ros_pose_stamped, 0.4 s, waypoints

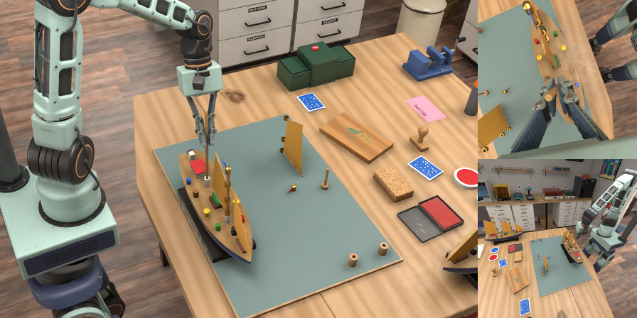R 378 24 258, -5 -34 -94, -99 15 0, 6. Base. Camera -90 -999 1254, 35 64 -69, 89 -46 3
pose: {position: {x: 0.3785, y: 0.0242, z: 0.2582}, orientation: {x: 0.642, y: -0.748, z: 0.113, w: 0.129}}
gripper: {position: 0.0061}
base: {forward: 0.0000, left: 0.0000, turn_left: 0.000}

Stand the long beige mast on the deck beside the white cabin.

pose: {position: {x: 0.3778, y: 0.0240, z: 0.2474}, orientation: {x: 0.642, y: -0.748, z: 0.111, w: 0.124}}
gripper: {position: 0.0000}
